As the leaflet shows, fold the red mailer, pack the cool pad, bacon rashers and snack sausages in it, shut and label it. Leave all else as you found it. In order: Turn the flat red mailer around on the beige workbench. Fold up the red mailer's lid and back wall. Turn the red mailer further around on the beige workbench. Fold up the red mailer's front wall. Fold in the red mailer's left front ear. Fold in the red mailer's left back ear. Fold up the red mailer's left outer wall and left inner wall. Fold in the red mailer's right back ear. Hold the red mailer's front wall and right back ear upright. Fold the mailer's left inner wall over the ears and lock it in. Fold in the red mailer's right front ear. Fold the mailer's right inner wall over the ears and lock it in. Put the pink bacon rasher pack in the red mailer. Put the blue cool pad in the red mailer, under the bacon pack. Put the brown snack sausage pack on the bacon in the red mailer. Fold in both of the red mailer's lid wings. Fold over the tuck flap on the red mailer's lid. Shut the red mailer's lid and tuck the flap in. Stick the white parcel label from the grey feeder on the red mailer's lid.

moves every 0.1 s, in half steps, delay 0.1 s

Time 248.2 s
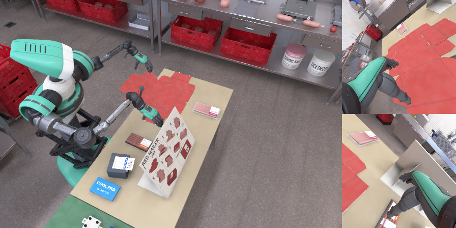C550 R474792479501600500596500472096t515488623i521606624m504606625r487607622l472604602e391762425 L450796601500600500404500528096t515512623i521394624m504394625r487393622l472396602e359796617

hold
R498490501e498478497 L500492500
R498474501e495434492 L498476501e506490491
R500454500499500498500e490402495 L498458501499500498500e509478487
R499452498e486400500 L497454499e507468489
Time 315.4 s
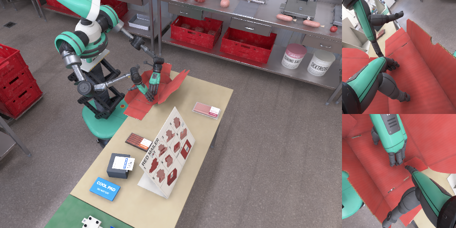C550 R442814553455589500589545502096t522468614i526643597m505654602r483645597l461625584e363778530 L468827583501600499532501595089t516506624i521402625m503402624r487400622l472400605e436788676

R455488406503464493500m496496504
R471508386503466489500m501500500
R486524384503472486500m503501498
R494522423504484491500m503503497
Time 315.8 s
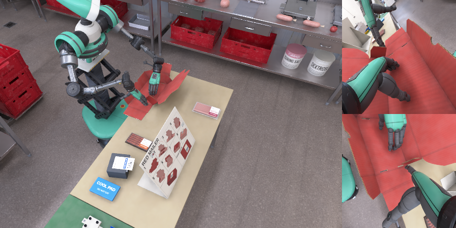C550 R435815532463592491589538523096t522468614i526643597m503652604r483645597l461625584e350775523 L468827583501600499532501595089t515506624i521402625m503403624r487400622l472400605e436789676

R500512469501494497500
R505504497
hold
R504502500500500500500
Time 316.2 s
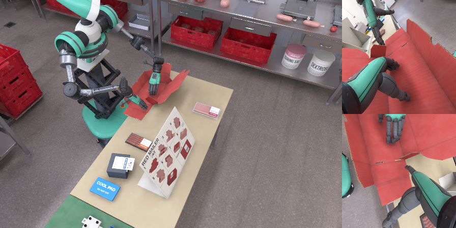C550 R434816528465593491589537526096t522468614i526643597m504654602r483645597l461625584e348775522 L468827583501600499532501595089t515506624i521401625m503403624r487400622l472400605e436788676

Rt499501501i500497503m500497503r501496504l501499501
R494478506502512492500t494507503i495475520m500465516r505474517l510493508
R479438516504530481500t495502499i495480515m500471511r505482512l509496505
R481428531503546475500t497496494i496491505m500487499r503492501l505503496
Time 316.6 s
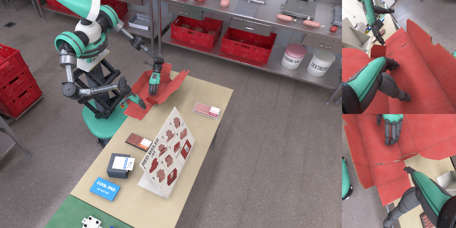C550 R432810530470595495594530518096t517472615i523625612m504626617r487626611l469618591e343773521 L468827583501600499532501595089t516506624i521401625m503403624r487400622l472400605e436788676

R501446547501556478500t496491491i498504495m500505491r501504494l500507492 L499540510
R521470560500564486500t498493493m500505494r500505494l499504495
R532478562500566488500i500503498l499503496e532516510
R543486558501566490500 L501542509
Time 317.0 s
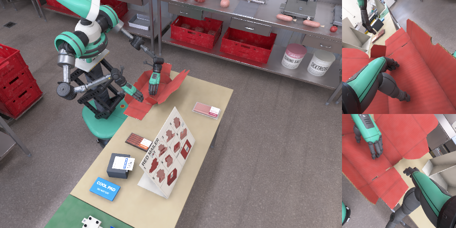C550 R434802541483599504596517476096t515464607i521629607m504630608r487630605l469624585e341774521 L468827583501600499532501595089t515506624i521401625m503403624r487400622l472400605e436789676

R559492548501564490500
R575500540502564492500
R587506533502566492500
R592508530503566493500
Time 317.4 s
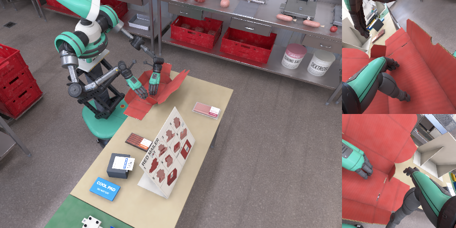C550 R448800550494599511576512436096t515464606i521630607m504630608r487631604l469625583e359780529 L468827583501600499532501595089t515506624i521401625m503403624r487400622l472400605e436789676

R592510530503566493500
R592510530502566492500
R592510530502564492500
R570508522500548493500
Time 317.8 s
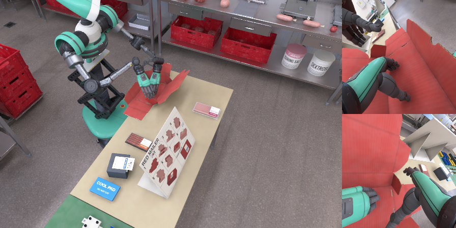C550 R466801557506599514539511409096t515464606i521630607m504630608r487631604l469625583e379781544 L468827583501600499532501595089t516506624i521401625m503403624r487400622l472400605e436789676

R537506510499524498500
hold
R505504497500500500500
hold
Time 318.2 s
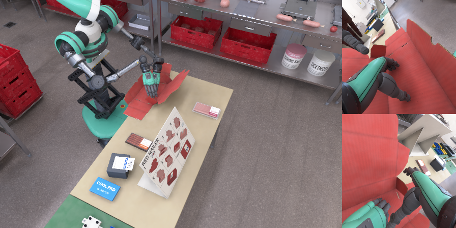C550 R470801558508599513529510405096t515464606i521630607m504630608r487631604l469625583e383779548 L468827583501600499532501595089t516506624i521401625m503403624r487400622l472400605e436789676

R503512505500496500500
R501524513500490500500
R500534514500490500500
R497538507e486510497
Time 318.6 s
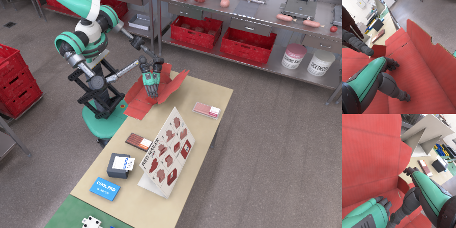C550 R470805561508599513534509406096t515464606i521630607m504630608r487631604l469625583e382781548 L468827583501600499532501595089t516506624i521401625m503403624r487400622l472400605e436789676

R497534502e487508494
R494528501
R485522507
R474512511500498500500t501500500
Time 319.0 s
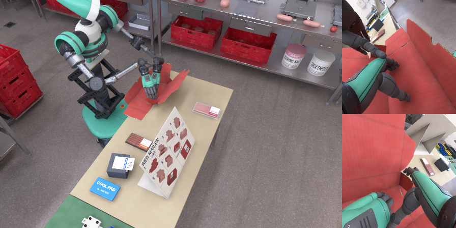C550 R468810562508599513534509406096t514463606i521630607m505631608r487631604l469625583e379784547 L468827583501600499532501595089t516506624i521401625m503403624r487400622l472400605e436788676

R467510516
R466512517501498502500m499499501
R467516516
R471516514m499498501
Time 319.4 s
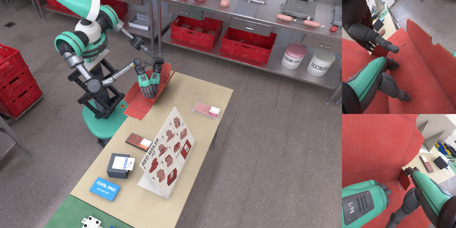C550 R460812565509599513536509407096t515463606i522631607m504631608r487631604l469625583e374787546 L468827583501600499532501595089t516506624i521401625m503403624r487400622l472400605e436788676

R472518513
R474524514m500498501
R482524509i498497502
R492518503
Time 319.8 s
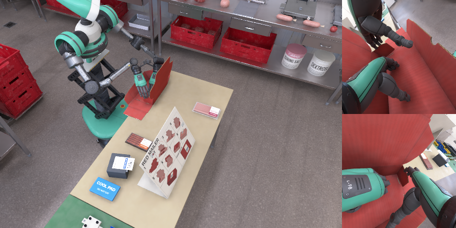C550 R454814568510599511536507407096t515463606i523633605m503631608r487631604l469625583e370790545 L468827583501600499532501595089t515506624i521401625m503403624r487400622l472400605e436788676

Ri497494503m502498501
Ri497494504m502498502
R505512497i497494504
Ri497494505m503498501
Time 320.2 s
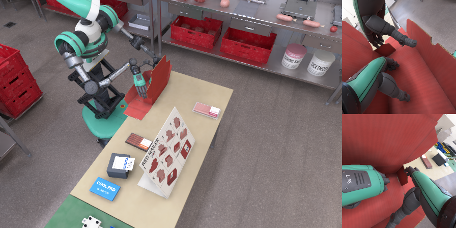C550 R454814568510599511535507407096t515463606i522632605m503631609r487631604l469625583e370790545 L468827583501600499532501595089t515506625i521401625m503403624r487400622l472400605e436788676

hold
R505516497i497493505
R505520497
R505524497m503498500
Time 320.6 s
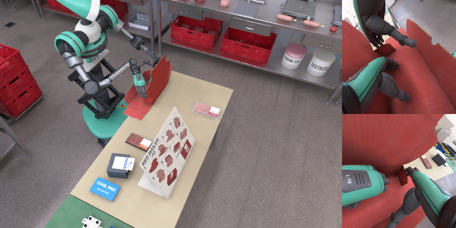C550 R454814568510599510535506407096t515463606i522631606m503630608r487631604l469625583e369790545 L468827583502600499532500595089t515506625i520401625m503402624r487400622l472400605e436788676

Ri497493505 L501542509
R505524497i497492505
Rm504498501
Ri497491506
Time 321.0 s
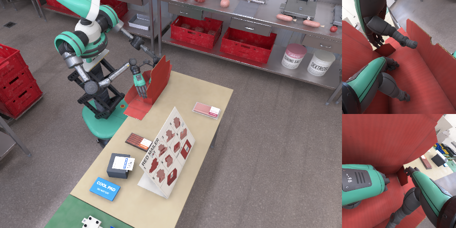C550 R454815568511599509535504407096t515463606i521632605m503630608r487631604l469625583e369790545 L468827583502600499532500595089t515506625i520401625m502402624r487400622l472400605e436788676

hold
Ri497490507
hold
R504522495510498508500i496489507
R497522492510488508500
R493522488510478508500i496489507
R486522485509472511500
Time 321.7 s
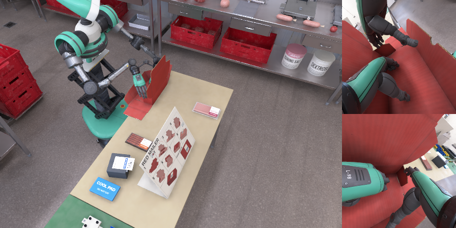C550 R453815568510599508542503409096t515463606i521631606m504630608r487631604l469625583e367790543 L468827583502600499532500595089t515506625i520401625m502402624r487400622l472400605e436789676

R486522485509472511500i497488507
R486522485509470511500i498488508m503499501
R486522485509470511500
R484522486509470511500m502500501
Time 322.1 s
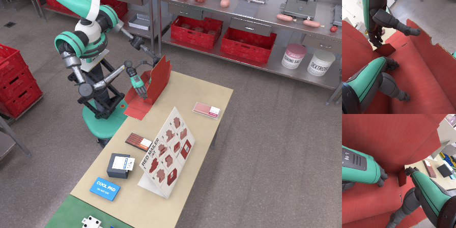C550 R449815565507599509560503420096t515463606i520631606m506629609r487631604l469625583e360789537 L468827583502600499532500595089t515506625i520401625m502402624r487400622l472400605e436789676

R484522486509472511500i499487508
R484522486509470511500
R483522487507470512500i499485509m501500500
R482522490507470512500i500485509m499500500
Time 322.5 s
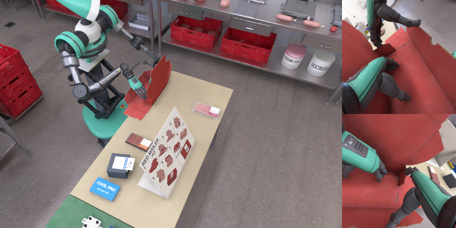C550 R445815562504599510574503433096t515463606i520633605m506630609r487631604l469625583e353787532 L468827583502600499532500595089t515506625i520401625m503402624r487400622l472400605e436789676

R483522492506472510500i500484510e472482478
R490526495500482504500i501482511m499500500
R494532499496494498500
R497538502495498492500i501481511
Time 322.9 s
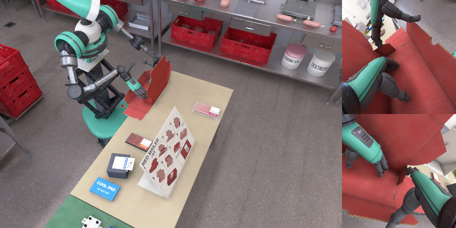C550 R443816561507600506582498443096t515463606i520633605m505630609r487631604l469625583e347785529 L468827583501600499532501595089t515506625i521401625m503403624r487400622l472400605e436788676

R499538503494498490500i501480511m499500499
R506532506496510498500
R524520504497528499500t500502502i500505497
R534518509500538500500i500514492
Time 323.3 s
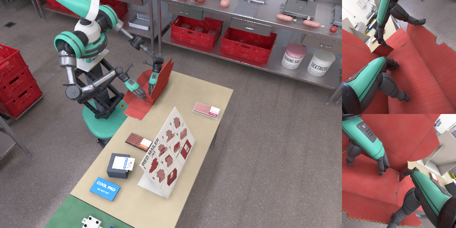C550 R442819563511599503578494438096t510463604i521615615m504630608r487631604l469625583e346788531 L468827583502600499531500595089t514506624i520401625m502402624r487400622l472400605e436789676

R538518512497540499500t506502502i500514492 L503544508
R536518508496536498500t510502503
R527508509499530498500t506501502
R520500506500526500500t501500501
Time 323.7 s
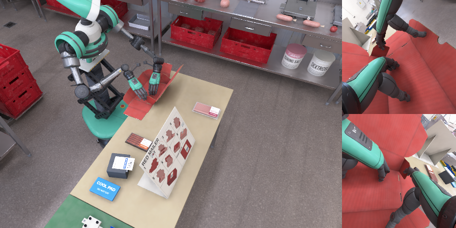C550 R448821565511599501561494421096t517465607i521629607m504630608r487631604l469625583e356793539 L468827583501600499532501595090t516506624i521401625m504402624r487400622l472400605e436789676

R520498506501524502500t498499500i500501500
R515500505501516502500t498499499m501500501 L502542511
Ri499502499
L501542509
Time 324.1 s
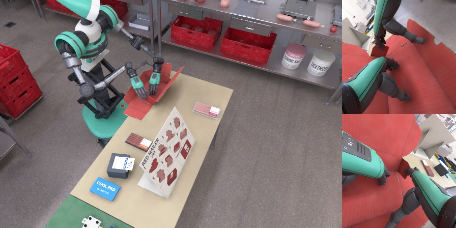C550 R450820566510599501552495414096t516464607i522629608m504632608r487631604l469625583e361794543 L468827583501600499532501595090t515506624i521401625m503402624r487400622l472400605e436788676

hold
Rm501498501
Rt499500500
R503502498501500502500
R490494499513492509500i498502498m501498501
R474486500522484517500m501497501e480490475
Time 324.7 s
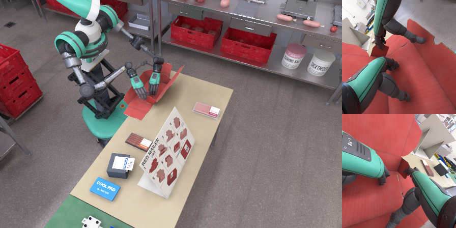C550 R449819567508600504553499415096t515464607i522630607m504631608r487631604l469625583e360794543 L468827583501600499532501595090t515506624i521401625m503402624r487400622l472400605e436788676

R462482503518482514500
R462484507504486507500i497501499
R474488511479480497500
R492490510457474487500i501499501m500501500
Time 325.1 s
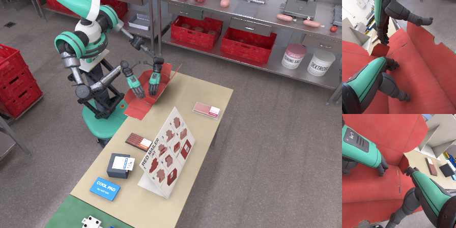C550 R440816568503600506564503423096t515464607i519631606m505629609r487631604l469625583e355792538 L468827583501600499532501595090t515507624i521401625m503402624r487400622l472400605e436788676

R499500506453470478500
R499512503464472473500
R501514497476478477500
R509504492484484482500m499501499
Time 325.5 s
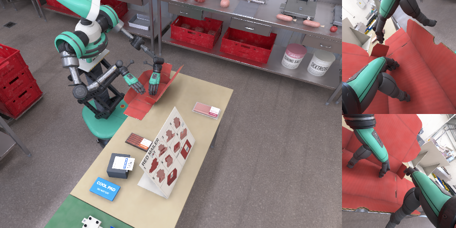C550 R440816568521596481574472439096t515464607i521630607m505630609r487631604l469625583e350790534 L468827583501600499532501595090t515507624i521401625m503402624r487400622l472400605e436788676

R523498488
R534496483498498497500e511490495
R545494481e522490498
R547490477
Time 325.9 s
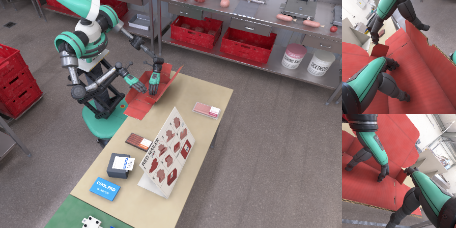C550 R446814565526594478575466443096t515464606i521630607m504631608r487631604l469625583e351788533 L468827583501600499532501595090t515507624i521401625m503402624r487400622l472400605e436788676

R544494480
R539496483
R526500489
R515500490t501500499
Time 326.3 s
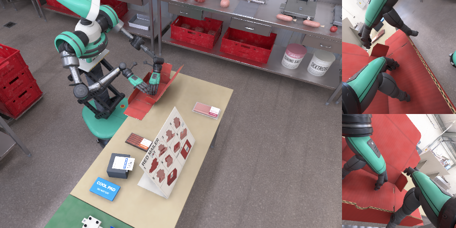C550 R452813563525594479575467443096t514464606i521630607m504631608r487631604l469625583e354787533 L468827583502600499532501595090t515507624i520401625m502402624r487400622l472400605e436788676

hold
Rt503500500
R496500500
R479496508
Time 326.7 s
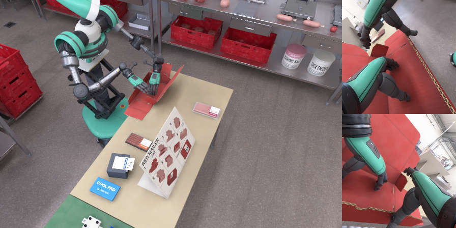C550 R451813563526594478575466444096t515463605i521630607m504631608r487631604l469625583e354787533 L468827583502600499532501595090t515507624i520401625m502402624r487400622l472400605e436788676

R469492515
R472484515501502502500
R493478507510510512500t499500500
R518476496521522522500e554498518
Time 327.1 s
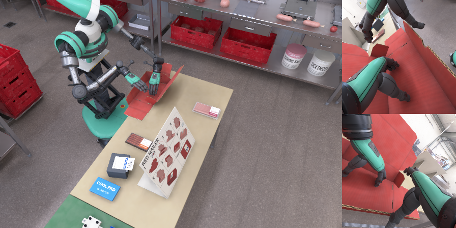C550 R446809565523595480574469441096t516463606i521630607m504631608r487631604l469625583e353788533 L468827583502600499532501595090t515507624i520401625m503402624r487400622l472400605e436788676

R543478490528532522500
R559480489528538515500
R566480489528540511500
R568478488527542509500
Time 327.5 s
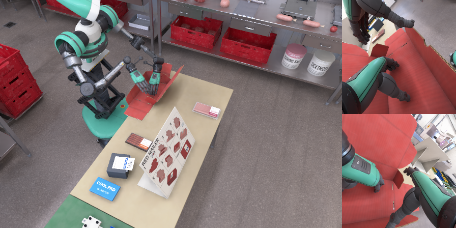C550 R455805564508600496559492420096t515463606i521630607m504631608r487631604l469625583e368787541 L468827583501600499532501595090t515507624i521401625m503402624r487400622l472400605e436789676

R568480488526542507500
R565482490525540506500
R545490493517526504500
hold
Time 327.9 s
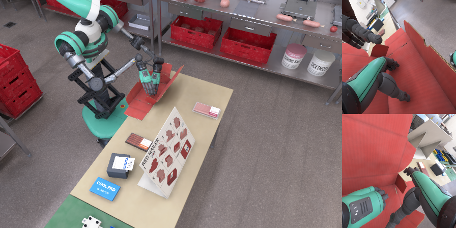C550 R466801563505599512536509407096t515463606i521630607m504631608r487631604l469625583e382783551 L468827583501600499532501595090t515507624i521401625m503402624r487400622l472400605e436788676

hold
hold
hold
R504502500500500500500
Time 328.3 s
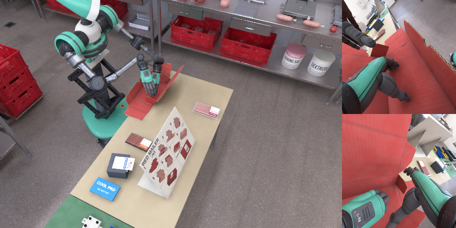C550 R466800563505599512536509407096t515463606i521630607m504631608r487631604l469625583e382783551 L468827583501600499532501595090t515507624i521401625m503402624r487400622l472400605e436789676

R504512500
R504532500500498500500
R502548499e485512495
R498546501
R489538505
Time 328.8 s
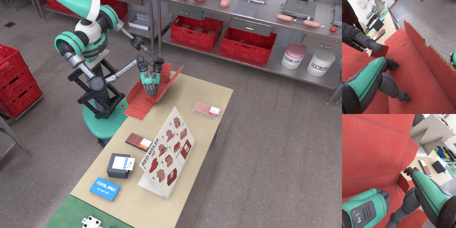C550 R466807563505599512537509407096t515463606i521630607m504631608r487631604l469625583e379786550 L468827583501600499532501595090t515507624i521401625m503402624r487400622l472400605e436788676

R476528510
R469522515
R469520515
R471522514m500497502
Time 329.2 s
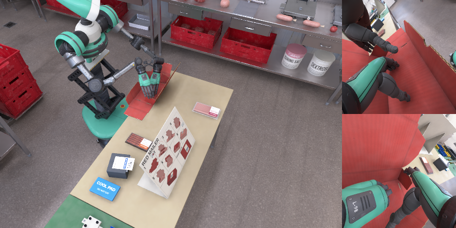C550 R461811566506599511537508407096t515463606i521630607m504633606r487631604l469625583e374790550 L468827583501600499532501595090t515507624i520401625m503402624r487400622l472400605e436788676

R472526513m500496503
R479526511m500495504
Rm500494505
R500514500m500493505
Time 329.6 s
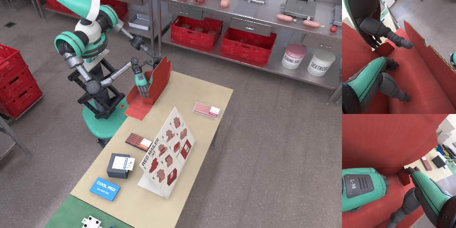C550 R455814568507599509536506407096t515463606i521630607m504635605r487631604l469625583e371792549 L468827583502600499532501595090t515507624i520401625m502402624r487400622l472400605e436788676

Rm499491506
Rm499490507
R501514497508494505500m499489507
R494514494508484505500m499488508
R487514491506476506500m499487508
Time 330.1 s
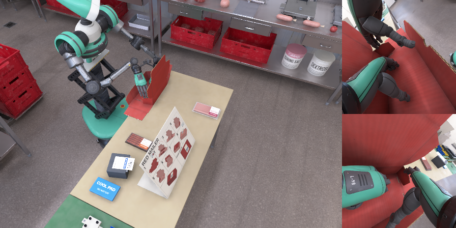C550 R455813568506599509539506408096t515463606i521630607m504635605r487631604l469625583e369792548 L468827583502600499532501595090t515507624i520401625m502402624r487400622l472400605e436788676

R485514491506472506500m499486508
R484514493508472505500m499486508
R484516493508472505500
R484516493509472506500m500486508
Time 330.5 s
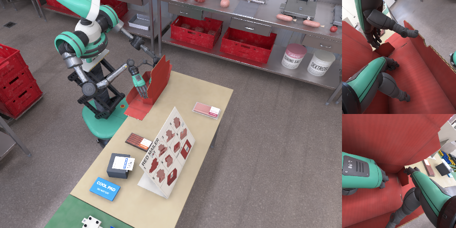C550 R451813566505599509555505417096t515463606i521630607m504633607r487631604l469625583e363792543 L468827583502600499532501595090t515507624i520401625m502402624r487400622l472400605e436788676

R484516493507472507500m500485508e466494472
R485518495505478504500
R493522500500488500500m500484508
R499526503496496498500
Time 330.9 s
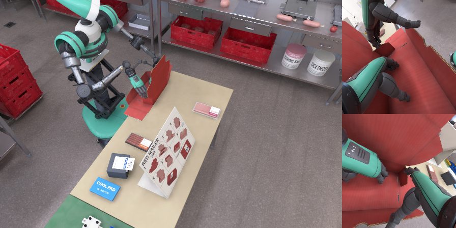C550 R448814565504600509568503427096t515463606i521630607m504632607r487631604l469625583e357791538 L468827583502600499532501595090t515507624i520401625m503402624r487400622l472400605e436788676

R502528503496500498500m500484507
R505526504498504497500
R510524508500516500500m501484507
R516522511502526503500
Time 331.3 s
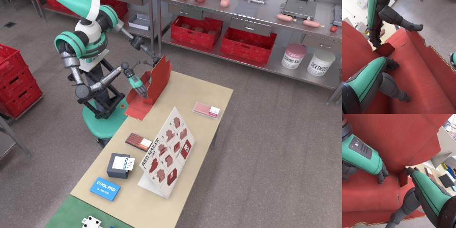C550 R448815565511599502567494426096t514463605i521630607m503630609r487631604l469625583e356792539 L468827583502600499532501595090t515507624i520401625m502402624r487400622l472400605e436788676

R524522511502528503500t502501501
R520522509502522503500m500487506
R511522507t504501501
R507522503503506505500m500490505
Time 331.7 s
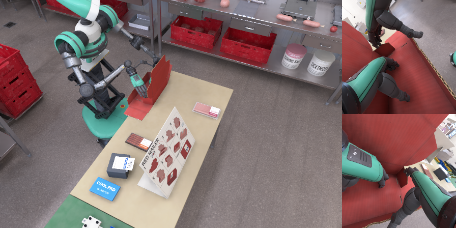C550 R451815567512599499554493416096t511464606i521630607m505628609r487631604l469625583e362794544 L468827583502600499532501595090t515507624i520401625m502402624r487400622l472400605e436788676

Rt506500501m499490505
Rt507501501
Rm498491505
Rt507500501
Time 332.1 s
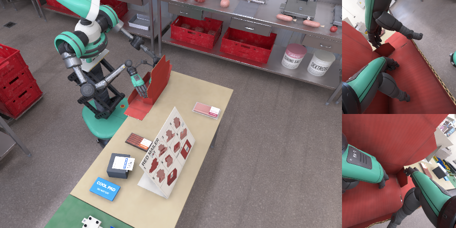C550 R451815567512599499553493416096t513463606i521630607m505628609r487631604l469625583e362794544 L468827583502600499531501595090t515507624i520401625m502402624r487400622l472400605e436788676

Rt507501501m498492504
hold
R506524501m499493504
R506526501m499493504
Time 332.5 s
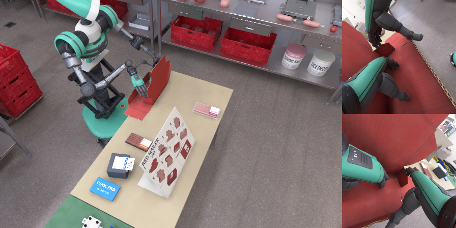C550 R451815567512599499553493416096t516463606i521630607m504628609r487631604l469625583e363794544 L468827583502600499531501595090t515507624i520401625m502402624r487400622l472400605e436788676

Rm499493504
hold
R504526500t503502502m499493504
Rm499494504
hold
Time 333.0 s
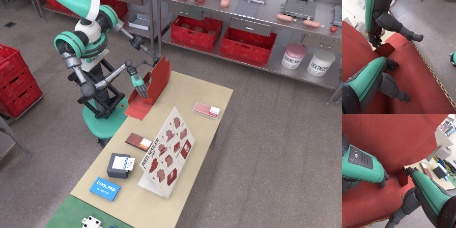C550 R451815567512599499553493416096t517463606i521630607m504629609r487631604l469625583e363794545 L468827583502600499531501595090t514506624i520401625m502402624r487400622l472400605e436788676

hold
Rt501502501
Rt500502501
L501520516505498504500t501486501i501507501m502500502r500507500l501505502
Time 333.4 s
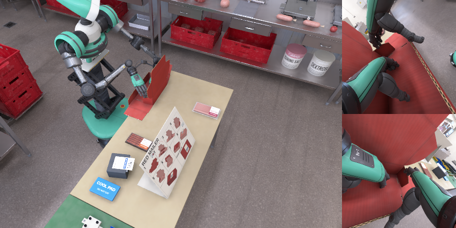C550 R451816568512599498553492416096t518463606i521630607m503631608r487631604l469625583e362794545 L468827583502600499531500595090t514506624i520401625m502402624r487400622l472400605e436788676

R504522495t499502501 L499476529508492505500t501470500i500515502m502504502
R504524495 L500430538510488505500t503456496i500524501m502512502
R502524496t499502502m501492505 L508392535507488503500t503459491i500522499m501514500r500502500l500502501
Rm502490506 L511386540504492502500t504465486i500526495m500520498r500507500l500506502
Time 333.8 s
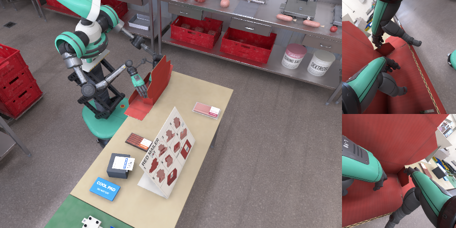C550 R452817567512599497553491415096t516464606i521630607m502632607r487631604l469625583e362794545 L468818589500600504525496597042t516471624i520420627m504408626r487406622l473405607e438787681

R501522497 L514408541501494502500t499524502i500495499m500508499r500511500l499508502
R502524499m502489506 L511452526m500502500
Rm502489507 L505490508501500502500m500497501l500504501
R501526497m502488507 Ll500503500
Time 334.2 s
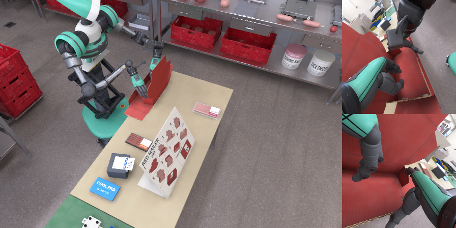C550 R451817567513599496552490415096t515464607i521630607m503633606r487631604l469625583e362794545 L469803596500600504522496598046t515481624i521421625m504419625r487417622l472413609e441783684

Rt500501500
Rm502487508 Ll500501500
R502526499 L503502498
Rm501486508 L515474531496500500500
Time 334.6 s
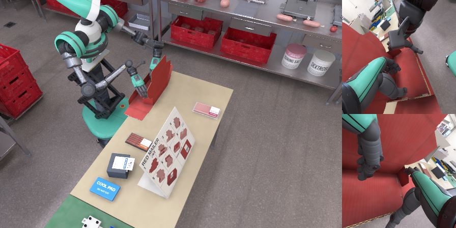C550 R451817567513599496552490415096t515463606i521630607m504633606r487631604l469625583e362794545 L469803596500600504522496597055t515488624i521419625m504418625r487417622l472415609e441783684

Rm501486509 L532432581487498501500
Rm501485509 L542418615482498502500
L539434619483498503500
Rm502484509 L541462614486500504500
